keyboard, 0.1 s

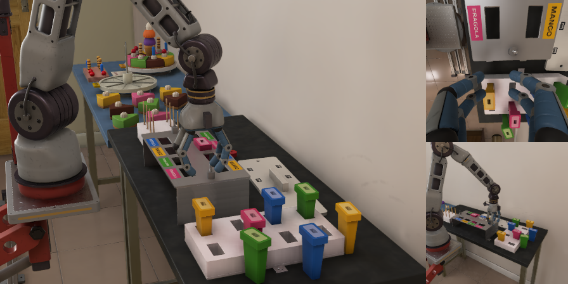R -29 544 1318, 0 100 0, 95 0 31, 43, tips 18 -29 147, 18 30 147, -18 29 147, -18 -29 147. Camera 698, 0 35 94, 100 1 0

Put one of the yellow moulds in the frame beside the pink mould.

> f2 s20 x1
